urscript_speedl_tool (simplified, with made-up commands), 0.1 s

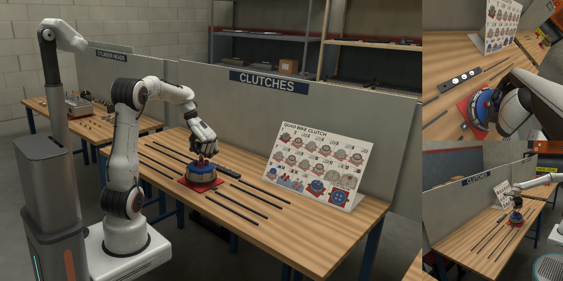R -37 633 1426, -18 98 6, 90 19 -39, 7, tips 24 46 154, 25 87 157, 9 61 104, -14 57 92, -30 55 83. Base. Camera 755, 1 36 93, 100 -2 0

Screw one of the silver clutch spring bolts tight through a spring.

speedl(in_tool([-0.003, 0.004, 0.009, -0.45, -0.21, -2.00]), a=5)
rq_move(245)
set_thumb([0.000, 0.025, 0.000])
set_index([0.002, -0.028, 0.000])
set_middle([0.000, 0.000, 0.000])
set_ring([0.000, 0.000, 0.000])
set_little([0.007, -0.003, 0.010])
set_base([0.000, 0.000, 0.00])
